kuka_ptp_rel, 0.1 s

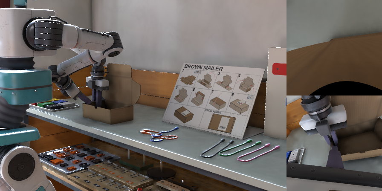R joints 84 -7 -119 109 -156 90 -28, 431 99 78, 79 17 -59, -12 -90 -42, 0. L joints 97 16 -123 83 -82 65 -116, 492 115 20, 1 10 -100, 1 -100 -10, 14. Torso joints 353. Base. Camera -577 -1350 393, 68 72 -16, 72 -69 0

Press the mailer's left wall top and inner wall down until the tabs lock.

R: PTP_REL {A1 0.71, A2 0.16, A3 0.78, A4 0.80, A5 0.77, A6 0.47, A7 -0.27}
L: PTP_REL {A1 0.27, A2 0.05, A3 0.17, A4 0.11, A5 0.23, A6 0.31, A7 -0.07}
L: GRIP(8.7)
